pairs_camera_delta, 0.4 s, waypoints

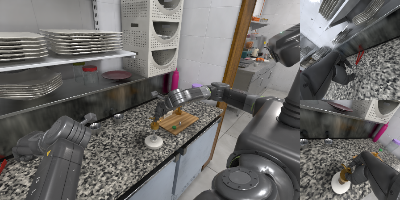R 31 101 860, -37 83 41, -6 -46 88, 6, tips 15 31 124, 15 60 126, 7 45 63, -10 43 56, -22 42 51. L -334 177 471, -36 79 51, 87 48 -14, 9, tips 15 -29 124, 15 -64 125, 6 -44 74, -10 -40 66, -21 -39 60. Base. Camera 1471, 4 -90 -43

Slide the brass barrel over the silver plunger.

R: position x=-1 y=+40 z=+19 rotation rx=+0.8 ry=-0.2 rz=+0.5 grip=-6 thumb thumb_x=+1 thumb_y=+9 thumb_z=-2 index index_x=+2 index_y=-9 index_z=-3 middle middle_x=+0 middle_y=+0 middle_z=+0 ring ring_x=+0 ring_y=+0 ring_z=+0 little little_x=+0 little_y=+0 little_z=+0 | L: position x=+0 y=+0 z=+0 grip=+1 thumb thumb_x=+0 thumb_y=+0 thumb_z=+0 index index_x=+0 index_y=-1 index_z=+1 middle middle_x=+0 middle_y=+0 middle_z=+0 ring ring_x=+0 ring_y=+0 ring_z=+0 little little_x=+0 little_y=+0 little_z=+0
